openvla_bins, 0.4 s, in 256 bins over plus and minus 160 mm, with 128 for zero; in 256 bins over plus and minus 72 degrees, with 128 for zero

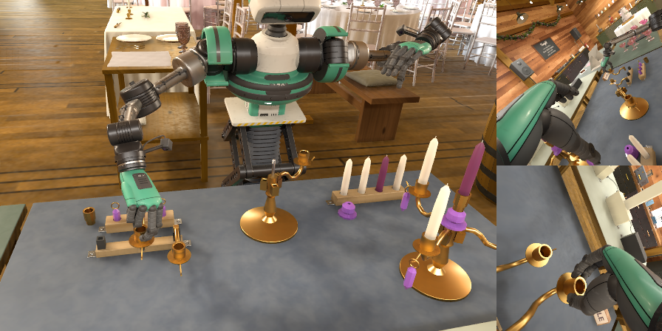R -234 146 889, -24 91 34, 68 40 -61, 24, tips 15 23 125, 24 62 125, 6 62 126, -10 42 56, -21 41 51. L 418 -252 1151, -41 91 12, 61 17 77, 96, tips 15 12 123, 21 -106 124, 4 -106 125, -13 -107 122, -28 -104 102. Base. Camera 716, 4 -87 -49

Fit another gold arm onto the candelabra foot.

201 97 135 126 127 127 24 128 131 127 128 127 128 128 126 127 128 128 128 128 129 128 128 128 128 128 128 128 255 128 128 128 128 128 128 128 128 128 128 128 128 128 128 128 128 128 128
